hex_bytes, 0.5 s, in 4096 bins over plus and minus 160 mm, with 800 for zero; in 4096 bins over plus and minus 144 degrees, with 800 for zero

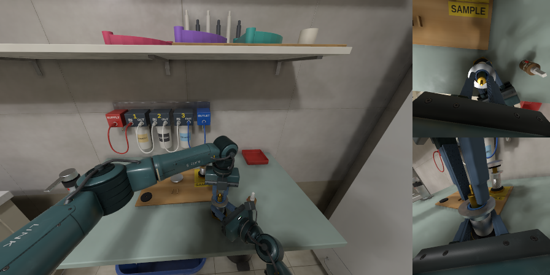R 48 479 363, -60 18 78, 79 0 61, 40. L 50 423 361, -3 100 2, 100 3 -7, 27. Base. Camera 521, 0 45 89, 100 0 0

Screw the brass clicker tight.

800800800800800800BA37FE7FF7FE800801809FFF800800800
